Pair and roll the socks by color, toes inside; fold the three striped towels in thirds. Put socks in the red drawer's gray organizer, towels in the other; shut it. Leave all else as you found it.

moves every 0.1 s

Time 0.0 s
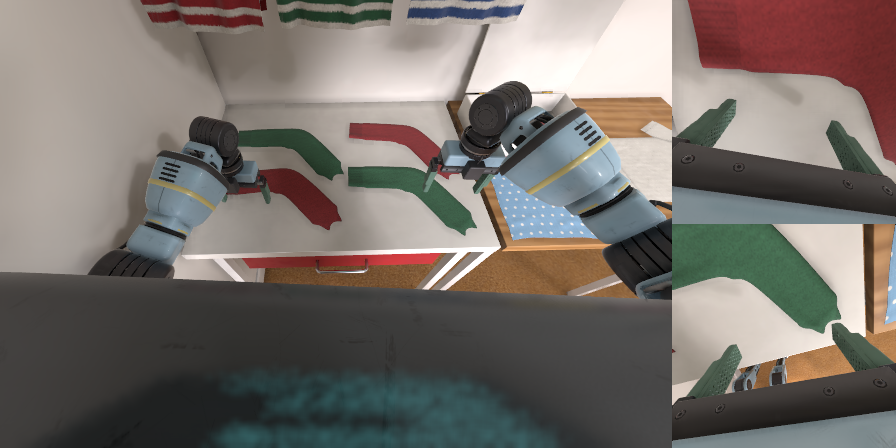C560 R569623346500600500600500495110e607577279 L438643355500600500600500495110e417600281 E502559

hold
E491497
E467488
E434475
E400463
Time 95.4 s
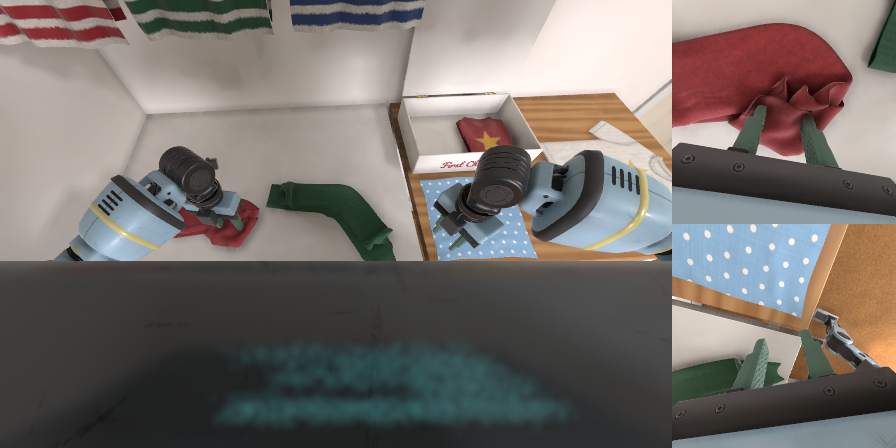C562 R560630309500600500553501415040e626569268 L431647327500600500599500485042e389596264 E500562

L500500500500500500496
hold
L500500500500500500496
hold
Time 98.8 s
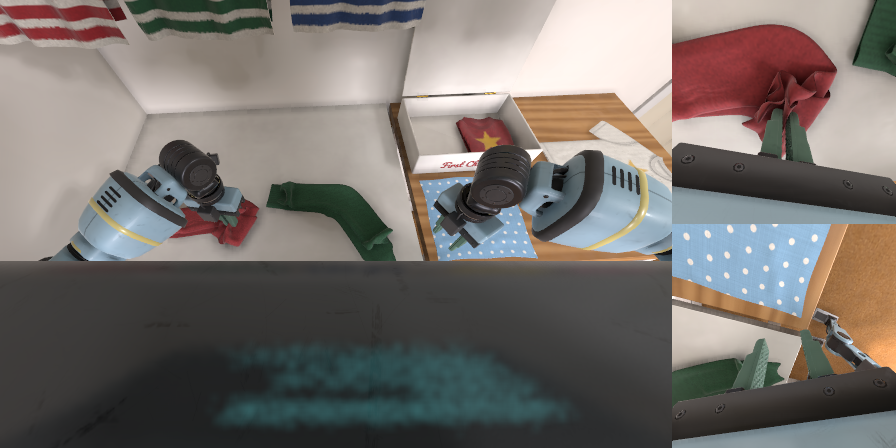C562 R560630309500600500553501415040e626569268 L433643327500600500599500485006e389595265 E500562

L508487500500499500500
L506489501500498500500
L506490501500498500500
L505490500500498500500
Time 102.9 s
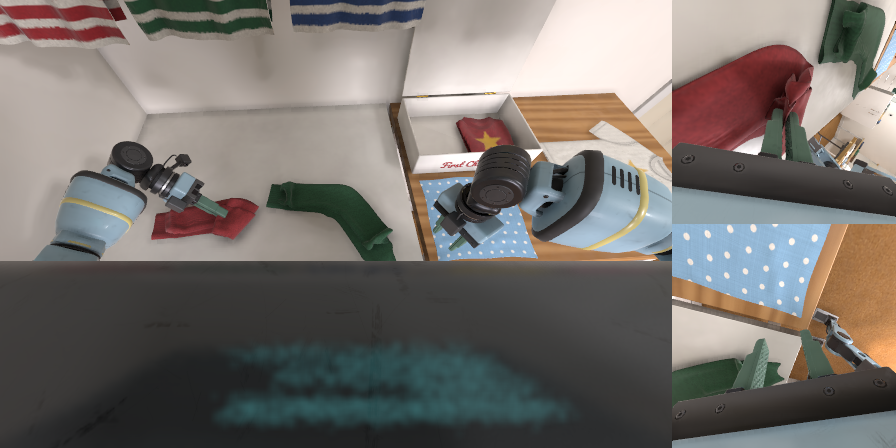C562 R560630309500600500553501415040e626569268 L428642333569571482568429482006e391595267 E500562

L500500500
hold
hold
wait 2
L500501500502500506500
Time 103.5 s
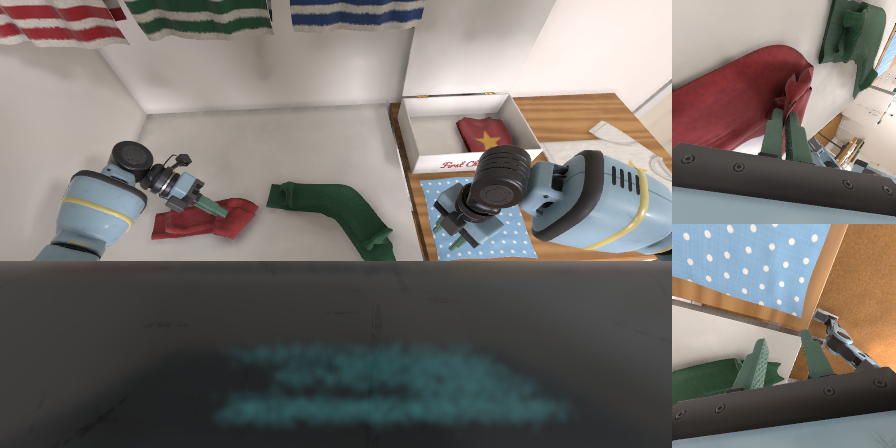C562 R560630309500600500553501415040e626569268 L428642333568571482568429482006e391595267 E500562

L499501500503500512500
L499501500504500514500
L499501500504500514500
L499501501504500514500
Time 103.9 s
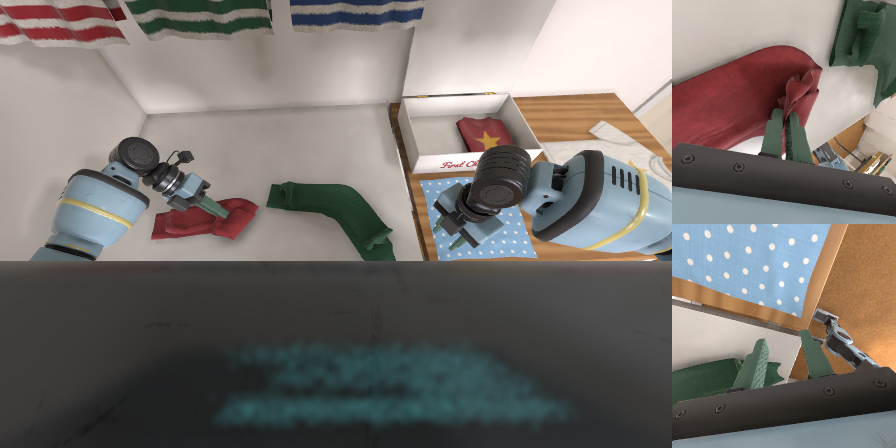C562 R560630309500600500553501415040e626569268 L428643333553583486580445478006e388595265 E500562

L498500501503500514500
L499500501503500514500
L499500501503500513500
L499500500502500508500
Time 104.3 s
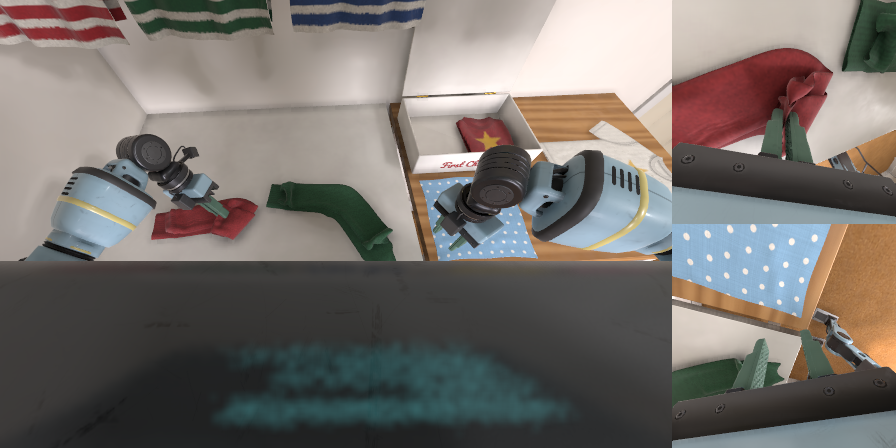C562 R560630309500600500553501415040e626569268 L428643333535593490590463476006e387594265 E500562

L499501500501500503500
hold
L500500500
L500500500500500500540
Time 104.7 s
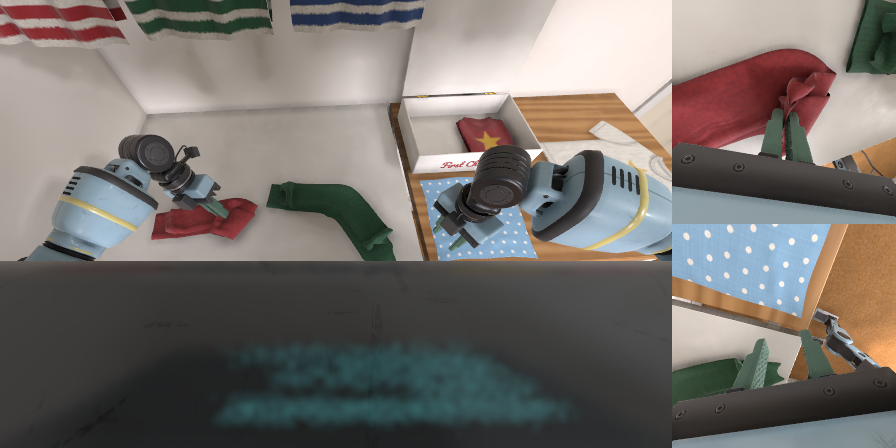C562 R560630309500600500553501415040e626569268 L427643333533594491591466476006e387594265 E500562

L498500500500500500540
L495501501500500500535
L493501502
L492501502
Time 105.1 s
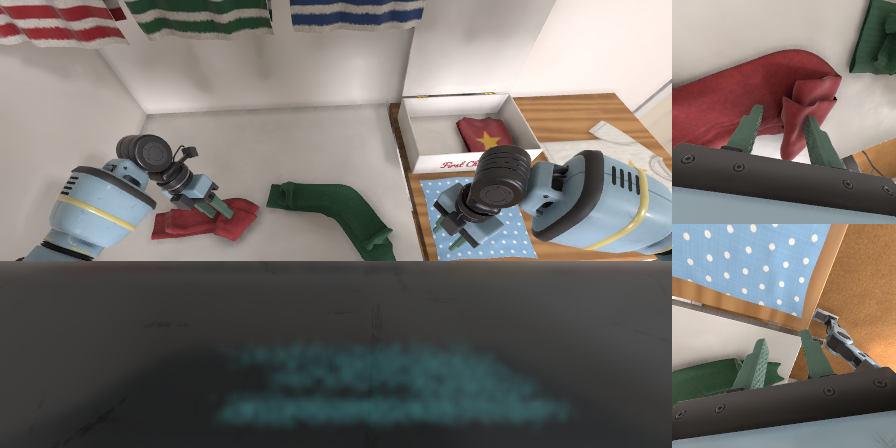C562 R560630309500600500553501415040e626569268 L426643334533594491591466476050e387594265 E500562

L492501502
L492501502
L494501502
hold
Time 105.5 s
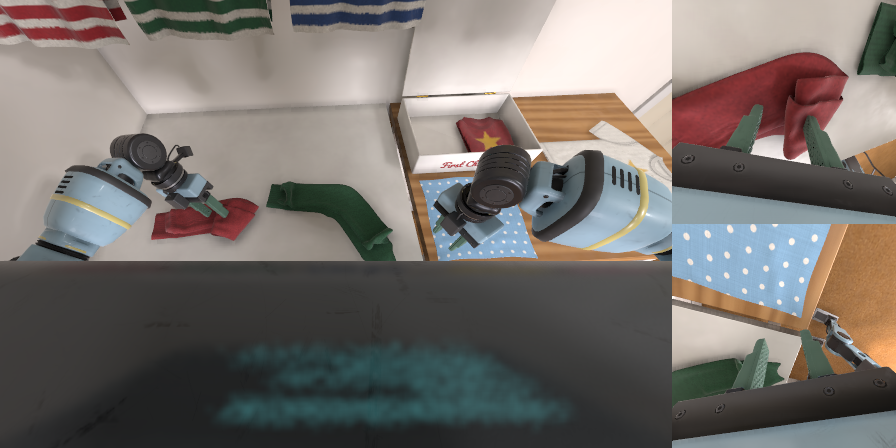C562 R560630309500600501553501415040e626569268 L422644335533594491591466476050e386593265 E500562

hold
hold
L499495500501500504500
L497489501502500507500
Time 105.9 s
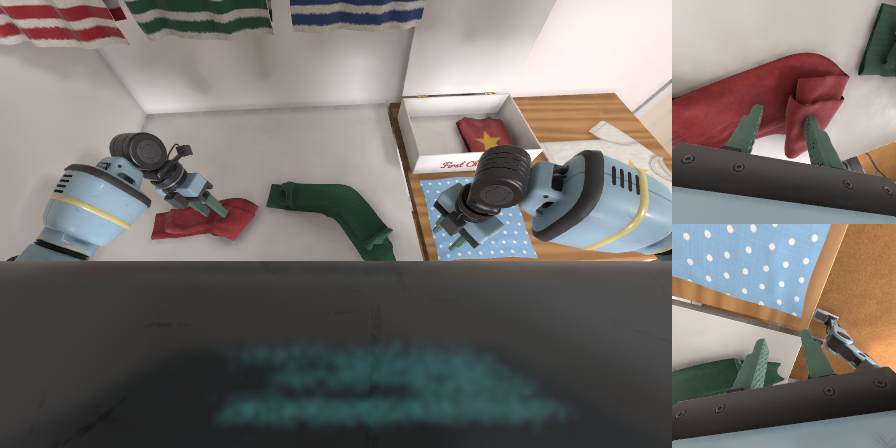C562 R560630309500600500553501415040e626569268 L422642335529595492592470476050e386593265 E500562

L495486502502500509500
L497488501502500509500
L504491498502500508500
L513493496502500507500
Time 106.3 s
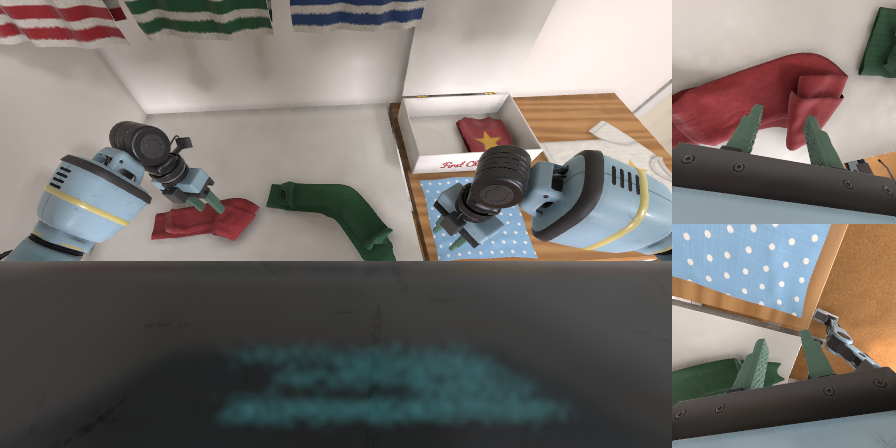C562 R560630309500600500553501415040e626569268 L422637335518598496595482475050e385591266 E500562

L517494495502500507500
L518494495501501507500
L518494495501501507500
L518494495502500507500
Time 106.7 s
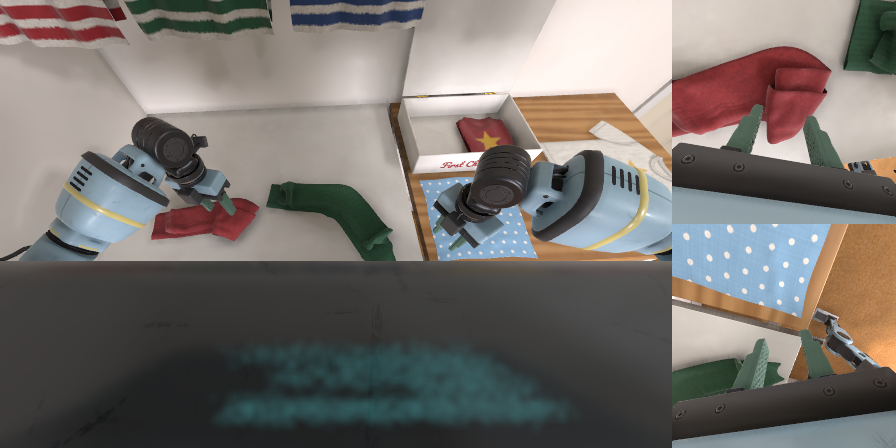C562 R560630309500600500553501415040e626569268 L430635332507600498596493474050e387592268 E500562

L517494495502500506500
L516494495501500506500
L510497497
L504499499
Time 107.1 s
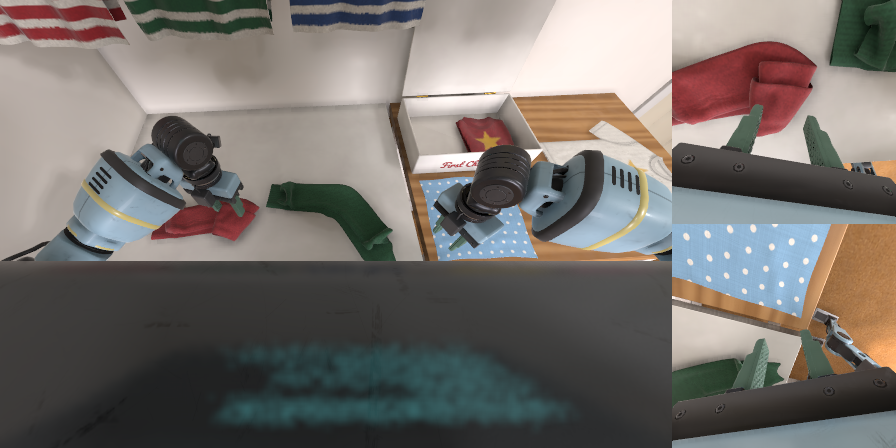C562 R560630309500600500553501415040e626569268 L435633331500600500597500474050e391593270 E500562

L500500500500500500500
hold
L500501500501501501496
L503504500502503504500
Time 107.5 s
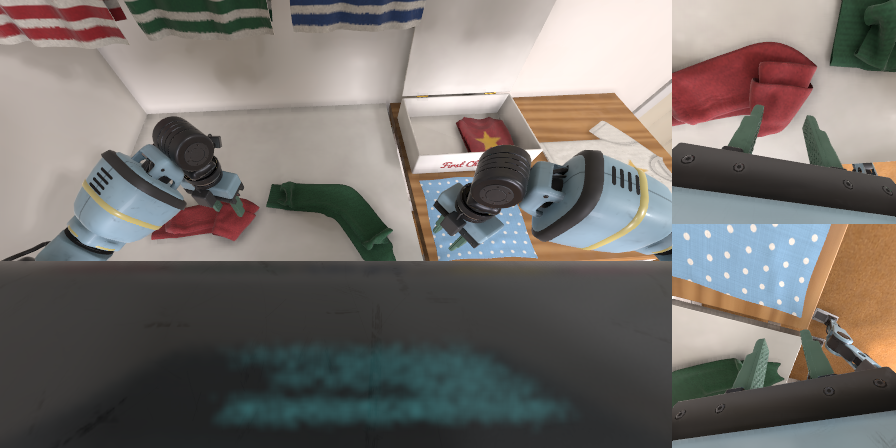C562 R560630309500600500553501415040e626569268 L435633331499600501596502473046e391593270 E500562

L506507500503505508496
L507509501503507510496
L507509501503507510500
L506509501504507510500
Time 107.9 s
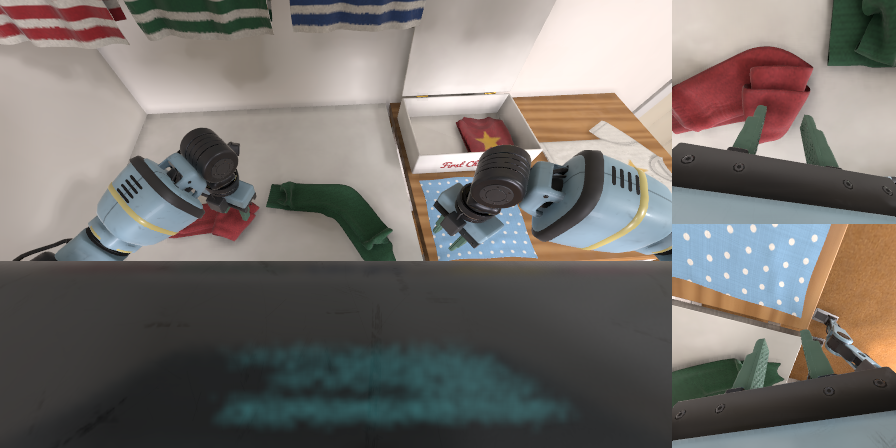C562 R560630309500600500553501415040e626569268 L438637331485599506592516465042e394594272 E500562

L506508501504507510500
L506508501504507510500
L506509501503506509500
L503512502502504505500
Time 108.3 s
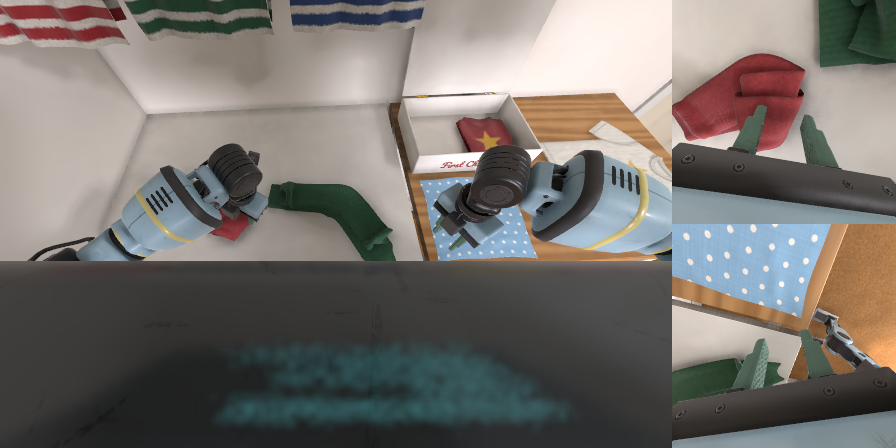C562 R560630309500600500553501415040e626569268 L441641331473595513585530457042e397595274 E500562

L498514502
L495515502e498500499
L495514501500500500500
L498508501
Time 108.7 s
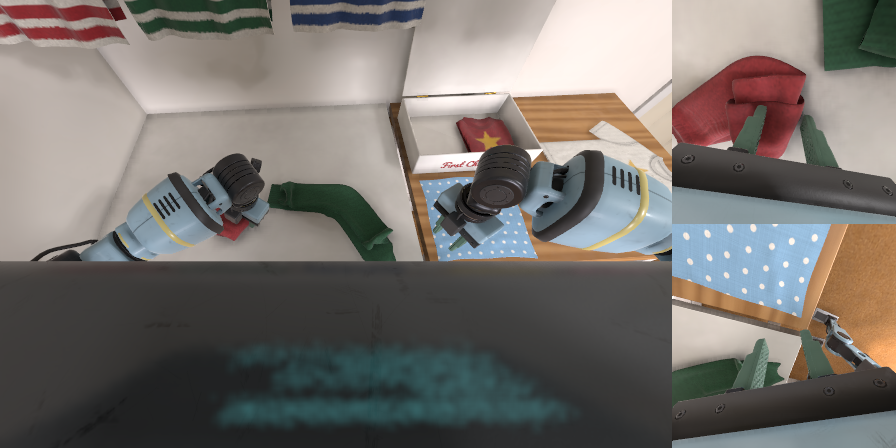C562 R560630309500600500553501415040e626569268 L439646332472595514585531457042e397595273 E500562

hold
hold
hold
L500501500500500500495
L499501500
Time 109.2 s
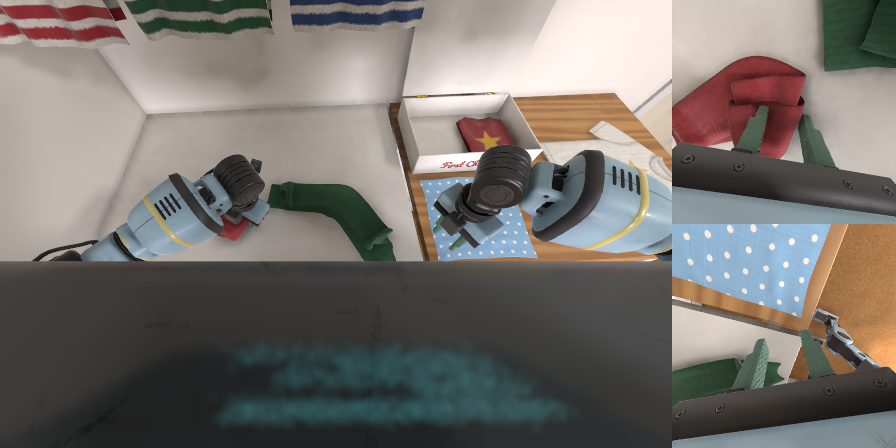C562 R560630309500600501553501415040e626569268 L439647332472595514585531457037e397595273 E500562

L499501501500500500495
L498501501
L499501501500500500495
L498501500
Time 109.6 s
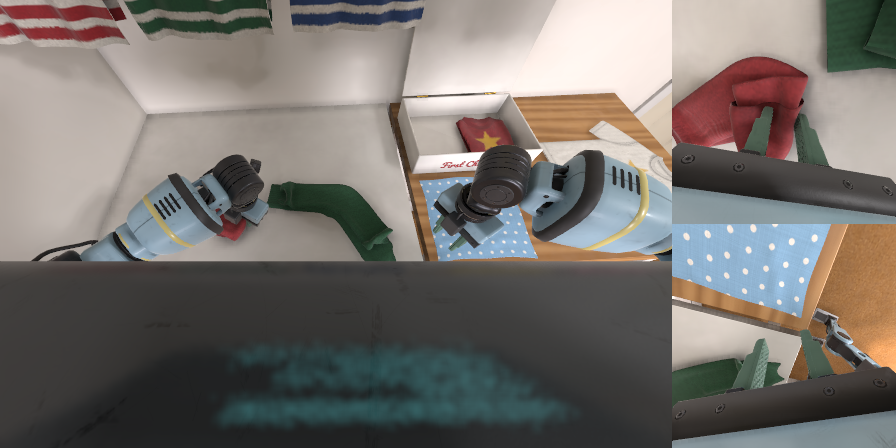C562 R560630309500600500553501415040e626569268 L439647332472595514585531457028e397595273 E500562

L499501501500500500495
hold
L500501500500500500495
hold
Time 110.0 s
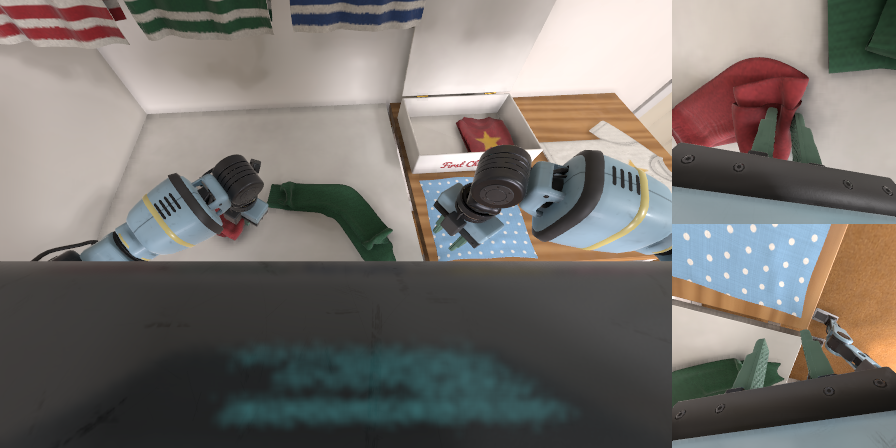C562 R560630309500600500553501415040e626569268 L438648333472595514585531457018e397595273 E500562

L500501500500500500495
hold
L500500500500500500496
hold
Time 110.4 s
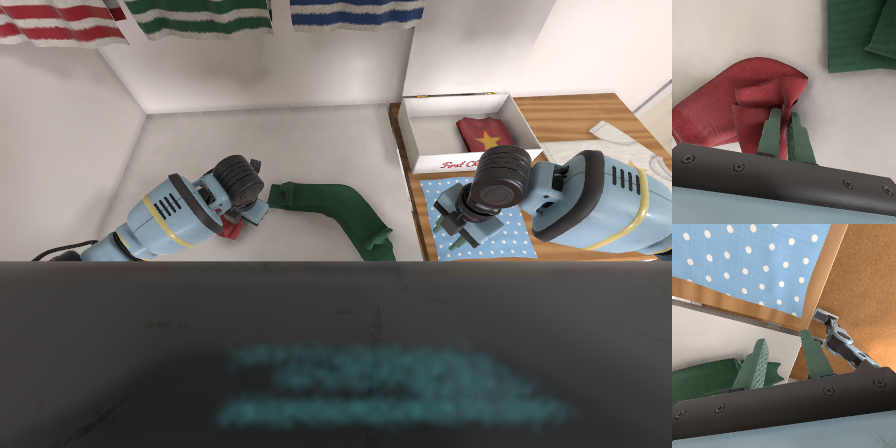C562 R560630309500600500553501415040e626569268 L438648333472595514585531457010e397595273 E500562

L500500500500500500497
hold
L500501500500500499497
hold
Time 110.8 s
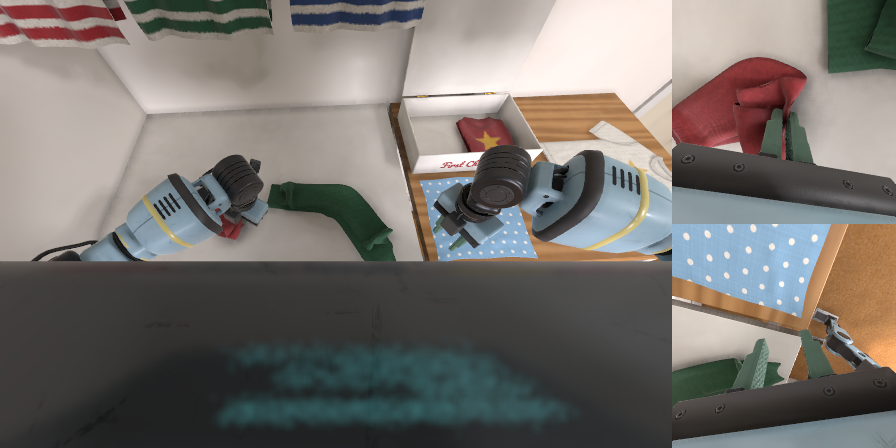C562 R560630309500600500553501415040e626569268 L438648333473595514585531457006e397595273 E500562

hold
hold
hold
L498496500498498497500
L496491500497495494500
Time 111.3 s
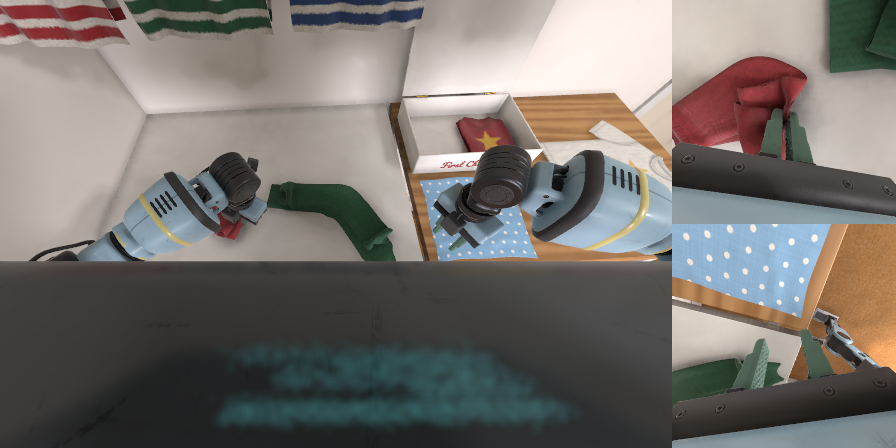C562 R560630309500600500553501415040e626569268 L438646333475596512587528458006e397595273 E500562

L496489500497494493500
L496489499497493493500
L496489500497493493500
L495489500497493492500
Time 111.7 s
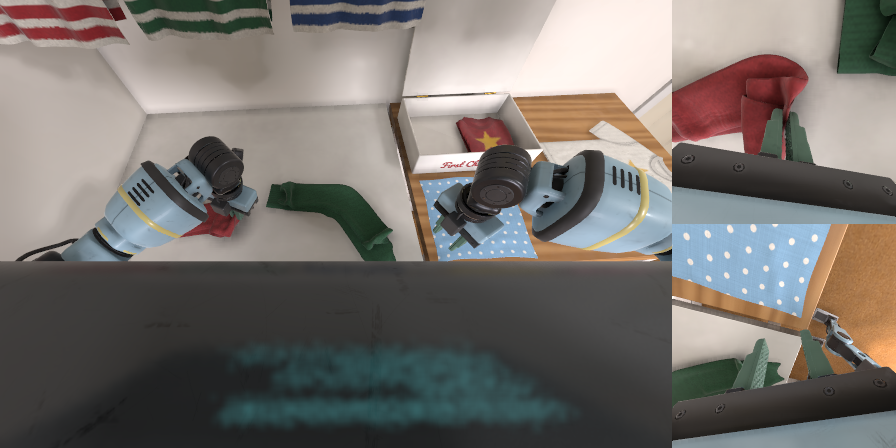C562 R560630309500600501553501415040e626569268 L436642333485599506593517466006e394594272 E500562

L493490500497492491500
L491491500497490489500
L489492501498489488500
L489492501498489487500
